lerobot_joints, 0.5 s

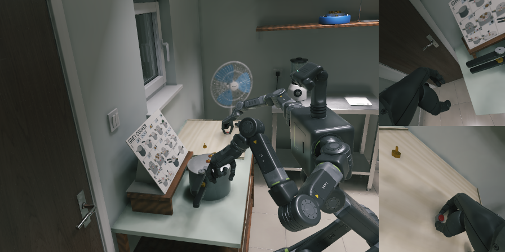R joints 93 96 -115 56 131 -37 -41, 316 -776 25, 0 0 -100, 95 -31 0, 8, tips 15 31 124, 15 64 125, 7 44 68, -9 40 60, -21 40 54. L joints 78 49 -34 116 64 -113 47, 459 259 305, 0 1 -100, -100 -2 0, 44, tips 15 -17 124, 24 -76 125, 6 -77 126, -10 -41 66, -21 -39 60. Torso joints 258. Base. Camera 545 1216 911, 2 -93 -38, -100 1 -7
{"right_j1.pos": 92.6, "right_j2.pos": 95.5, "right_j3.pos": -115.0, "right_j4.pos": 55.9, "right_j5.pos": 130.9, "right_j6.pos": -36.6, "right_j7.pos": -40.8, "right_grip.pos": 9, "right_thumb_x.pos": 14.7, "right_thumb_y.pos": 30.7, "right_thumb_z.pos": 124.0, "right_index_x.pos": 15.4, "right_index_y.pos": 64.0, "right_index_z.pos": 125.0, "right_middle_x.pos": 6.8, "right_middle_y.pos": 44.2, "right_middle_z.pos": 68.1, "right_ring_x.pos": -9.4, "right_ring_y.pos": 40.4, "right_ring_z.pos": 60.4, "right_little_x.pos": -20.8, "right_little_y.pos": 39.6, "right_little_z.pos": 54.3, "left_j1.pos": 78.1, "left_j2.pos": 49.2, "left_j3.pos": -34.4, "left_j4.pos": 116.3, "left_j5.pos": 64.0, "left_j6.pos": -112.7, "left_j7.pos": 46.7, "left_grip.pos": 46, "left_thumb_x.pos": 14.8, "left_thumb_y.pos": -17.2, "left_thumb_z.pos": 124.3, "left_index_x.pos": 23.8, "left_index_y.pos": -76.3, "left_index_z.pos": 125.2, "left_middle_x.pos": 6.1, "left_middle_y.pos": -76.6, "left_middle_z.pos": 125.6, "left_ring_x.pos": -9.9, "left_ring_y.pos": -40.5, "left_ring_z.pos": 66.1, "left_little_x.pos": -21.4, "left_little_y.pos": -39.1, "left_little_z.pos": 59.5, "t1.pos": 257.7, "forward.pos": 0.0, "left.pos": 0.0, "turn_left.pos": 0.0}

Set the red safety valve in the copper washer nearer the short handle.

{"right_j1.pos": 92.6, "right_j2.pos": 99.5, "right_j3.pos": -106.4, "right_j4.pos": 65.1, "right_j5.pos": 119.4, "right_j6.pos": -41.4, "right_j7.pos": -35.6, "right_grip.pos": 0, "right_thumb_x.pos": 15.8, "right_thumb_y.pos": 43.8, "right_thumb_z.pos": 120.2, "right_index_x.pos": 17.1, "right_index_y.pos": 51.5, "right_index_z.pos": 121.4, "right_middle_x.pos": 6.9, "right_middle_y.pos": 44.7, "right_middle_z.pos": 63.2, "right_ring_x.pos": -9.8, "right_ring_y.pos": 41.4, "right_ring_z.pos": 56.7, "right_little_x.pos": -21.0, "right_little_y.pos": 40.6, "right_little_z.pos": 51.9, "left_j1.pos": 78.1, "left_j2.pos": 49.3, "left_j3.pos": -34.4, "left_j4.pos": 116.3, "left_j5.pos": 64.0, "left_j6.pos": -112.6, "left_j7.pos": 46.6, "left_grip.pos": 46, "left_thumb_x.pos": 14.9, "left_thumb_y.pos": -17.6, "left_thumb_z.pos": 124.3, "left_index_x.pos": 23.8, "left_index_y.pos": -75.9, "left_index_z.pos": 125.1, "left_middle_x.pos": 6.1, "left_middle_y.pos": -76.0, "left_middle_z.pos": 125.6, "left_ring_x.pos": -9.9, "left_ring_y.pos": -40.5, "left_ring_z.pos": 66.4, "left_little_x.pos": -21.5, "left_little_y.pos": -39.1, "left_little_z.pos": 59.9, "t1.pos": 257.8, "forward.pos": 0.0, "left.pos": 0.1, "turn_left.pos": 0.0}
